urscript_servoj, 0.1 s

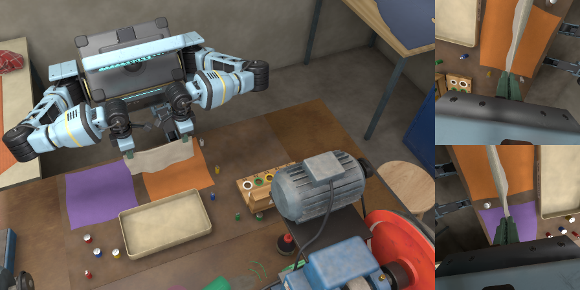R joints 141 32 -80 113 110 -101 -5, 430 -107 184, 0 0 -100, 100 0 0, 3. L joints 144 30 -82 112 110 -99 -5, 433 94 185, 1 1 -100, -100 -1 -1, 2. Torso joints 265. Base. Camera 1293 -102 1239, -58 22 -78, 37 93 -1
servoj([2.4641, 0.5531, -1.3923, 1.9730, 1.9160, -1.7713, -0.0954]) # right
rq_move(248) # right
servoj([2.5052, 0.5160, -1.4391, 1.9483, 1.9226, -1.7354, -0.0866]) # left
rq_move(249) # left
set_torso([0.265])
set_base([0.000, 0.000, 0.0000])

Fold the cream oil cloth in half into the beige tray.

servoj([2.4652, 0.5507, -1.3925, 1.9727, 1.9166, -1.7720, -0.0932]) # right
rq_move(243) # right
servoj([2.5053, 0.5188, -1.4384, 1.9510, 1.9231, -1.7352, -0.0865]) # left
rq_move(255) # left
set_base([0.000, -0.010, -0.0007])
